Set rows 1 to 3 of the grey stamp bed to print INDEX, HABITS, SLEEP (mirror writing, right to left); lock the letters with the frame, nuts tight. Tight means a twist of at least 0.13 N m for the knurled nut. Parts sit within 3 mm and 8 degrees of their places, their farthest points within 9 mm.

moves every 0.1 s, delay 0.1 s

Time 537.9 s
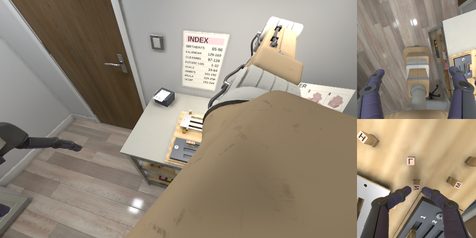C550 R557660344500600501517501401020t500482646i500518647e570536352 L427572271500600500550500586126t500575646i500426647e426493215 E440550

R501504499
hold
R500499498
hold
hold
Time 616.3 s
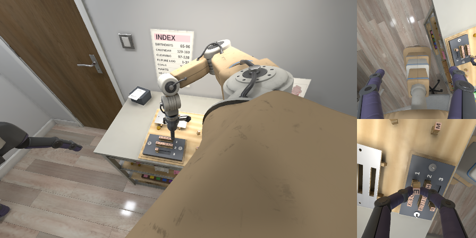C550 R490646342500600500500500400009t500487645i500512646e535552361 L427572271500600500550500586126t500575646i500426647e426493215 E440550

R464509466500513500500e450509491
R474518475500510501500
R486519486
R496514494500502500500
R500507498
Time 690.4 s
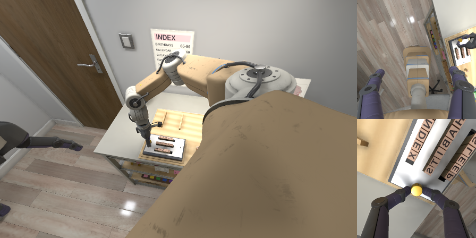C550 R458658342500600500515500401020t500482646i500518646e501557353 L427572271500600500550500586126t500575646i500426647e427493215 E440550

R500498499500556500500
R500498499500557500500
R500498499500556500500
R500498499500555500500
R500498499500555500500
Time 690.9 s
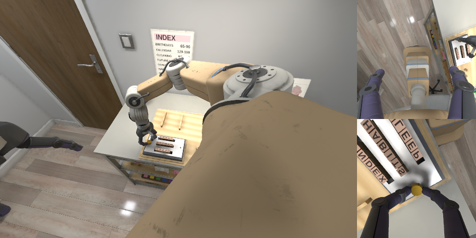C550 R458658342500600500421500439020t500482646i500518646e503562352 L427572271500600500550500586126t500575646i500426647e427493215 E440550

R500498499501556500500e501506498
R500498499501555500500
R500498499500556500500
R501498498500556500500
R500498498500556500500
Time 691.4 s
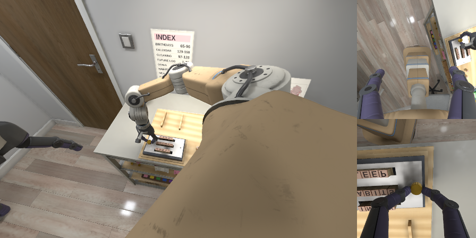C550 R458658342500600500412500547019t500481646i500517646e506567351 L427572271500600500550500586126t500575646i500426647e427493215 E440550

R500498497500554500500
R499498497500541501500
R498498497500526501500e498501499
R500498498500513500500t500508497i500491497
Rt500509497i500490496
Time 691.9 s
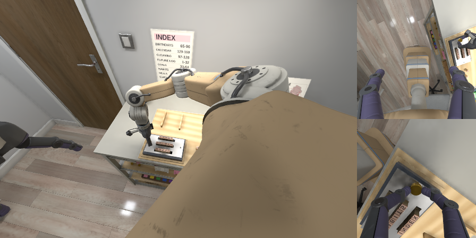C550 R458658342500600500465500594019t500481646i500517646e507569350 L427572271500600500550500586126t500575646i500426647e426493215 E440550

R501499499500501500500i500489496
hold
R500498499501501500500
R501498498501507500500
R501499498500513500500
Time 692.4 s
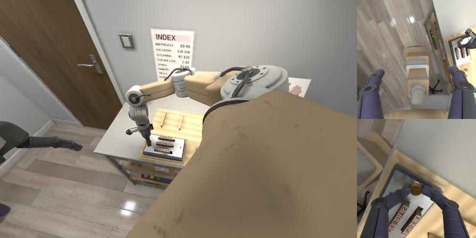C550 R458658342500600500469500595020t500481646i500517646e507569350 L427571271500600500550500586126t500575646i500426647e427493215 E440550

R501499498500510500500
hold
hold
Rt500507498i500491497
R499498498500497500500t500502499i500497499
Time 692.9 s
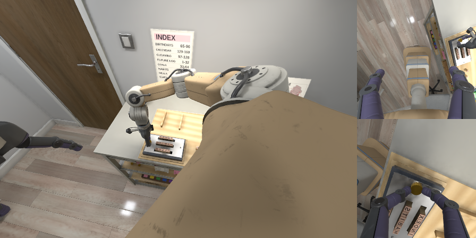C550 R459658342500600500481500598020t500482646i500518646e507570350 L427571271500600500550500586126t500575646i500426647e427493215 E440550

R499498498500486500500t500499500i500501500
R500497498500473500500t500497500i500503500
R500496498500461500500t500497500
R501496498500452500500e496490503
R501497499500449500500i500501500e495488503
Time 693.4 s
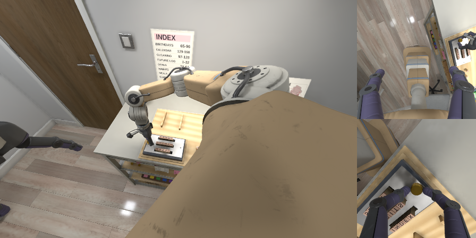C550 R458658341500600500439500580026t500478646i500521646e506568350 L427572271500600500550500586126t500575646i500426647e427493215 E440550

R501498499500447500500t500499500i500501500
R501498499500448500500
R501499499500449500500i500501500
R500500498500449500500
R500501498500451500500e493492500
